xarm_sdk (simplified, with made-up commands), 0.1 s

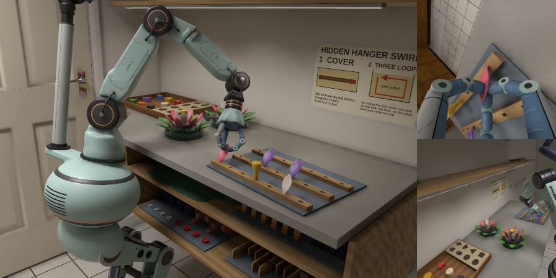R 118 -423 57, -51 -18 -84, 86 -21 -47, 4, tips 0 -11 132, 8 5 132, -7 5 132. Base. Camera -883 -1067 499, 77 55 -32, 59 -81 2
arm.set_servo_cartesian([117.6, -422.9, 57.4, -150.9, 15.0, 84.3])
arm.set_gripper_position(22)
arm.move_thumb(0.0, -11.5, 132.2)
arm.move_index(7.5, 5.3, 131.9)
arm.move_middle(-7.4, 5.1, 132.1)
base.move(0.0, 0.0, 0.0)

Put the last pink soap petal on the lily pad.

arm.set_servo_cartesian([118.7, -423.0, 61.1, -151.0, 15.0, 84.3])
arm.set_gripper_position(0)
arm.move_thumb(0.0, -7.4, 129.3)
arm.move_index(3.6, 2.1, 128.4)
arm.move_middle(-3.1, 1.7, 128.4)
base.move(0.0, -0.2, 0.0)
